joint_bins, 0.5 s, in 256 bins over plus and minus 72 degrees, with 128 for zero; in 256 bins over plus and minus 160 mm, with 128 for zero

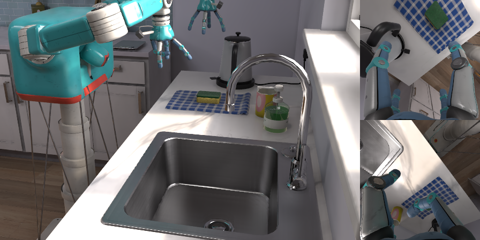R joints 100 44 -68 101 105 -94 -12, 415 -84 1141, 4 3 -100, -4 100 3, 97, tips 0 -55 123, -18 0 91, 0 55 124, -93 0 111. L joints 106 65 -84 81 -68 98 -51, 504 301 1188, 0 0 -100, 0 -100 0, 126, tips 0 73 123, 73 0 123, 0 -73 123, -73 0 123. Torso joints 485. Camera 780 -1455 1506, -20 90 -39, 98 22 0

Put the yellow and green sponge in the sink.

126 105 122 111 105 148 119 196 128 128 128 129 128 122 128 128 128 128 128 128 128 128 128 128 128 128 128 255 128 128 128 128 128 128 128 128 128 128 128 128 128
